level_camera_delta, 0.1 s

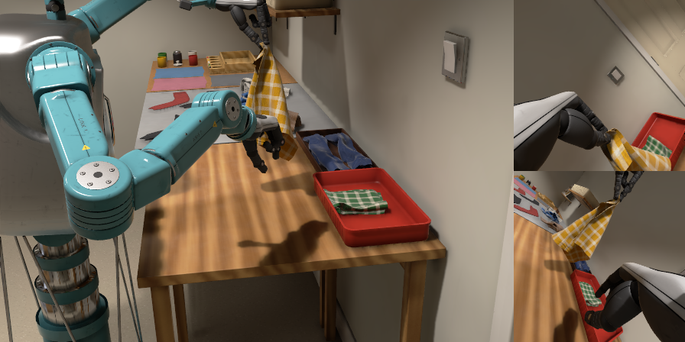R 11 412 1105, 21 94 27, 57 -34 74, 17, tips 15 25 124, 16 69 126, 6 44 74. L 9 200 1317, 41 91 -7, -89 42 17, 0, tips 14 -37 125, 17 -51 125, 7 -45 63. Base. Camera 603, -1 37 93, 100 3 0

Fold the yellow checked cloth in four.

R500500500500500500501t500500500i500500500m500500500 L511501500500503500500t502483494i502513495m500500500 B491490515
